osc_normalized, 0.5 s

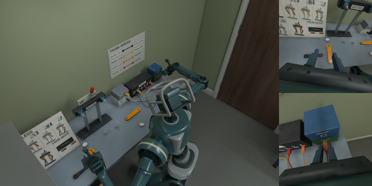R 360 -702 112, 63 -20 -75, -31 -95 0, 16. L 394 364 242, 66 -41 -63, -54 -84 -1, 45. Base. Camera -195 834 1443, 33 -63 -70, -89 -46 -1

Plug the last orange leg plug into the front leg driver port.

[0.091, -0.036, 0.011, 0.011, -0.021, 0.000, 1.00, 0.000, 0.000, 0.000, 0.000, 0.000, 0.000, 0.19, 0.000, 0.000, 0.000]
